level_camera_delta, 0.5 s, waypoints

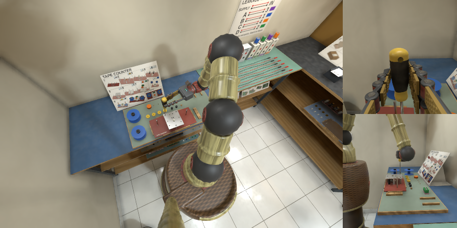R -36 683 464, -88 11 -45, -46 1 89, 32. Camera 1728, 0 87 49, 100 0 0

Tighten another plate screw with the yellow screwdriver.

R497509498500500500468
